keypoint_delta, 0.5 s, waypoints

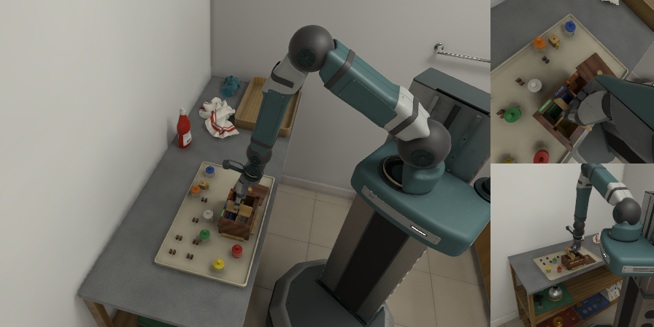R 33 939 743, -23 80 -55, 8 58 81, 0, tips 19 46 123, 18 57 110, 7 43 74. Base. Camera 1047, 4 70 71, 100 -6 0

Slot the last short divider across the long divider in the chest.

R487513499518498492520499492t511519490i501494498m500500500 B500500500
